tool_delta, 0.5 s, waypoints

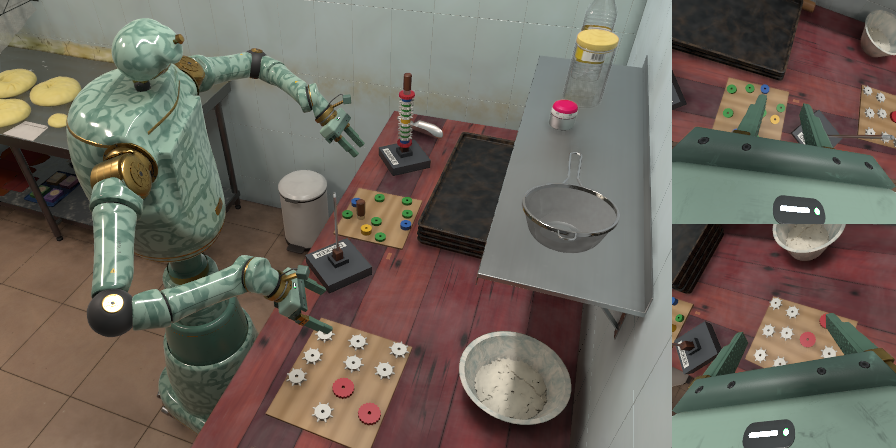R -74 1036 875, 70 70 10, 14 0 -99, 110. L 24 981 1465, 66 71 -24, -34 -1 -94, 48. Base. Camera 2120, -3 66 75, 100 4 0

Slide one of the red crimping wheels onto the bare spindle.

R415501584 L416499584 B500500500
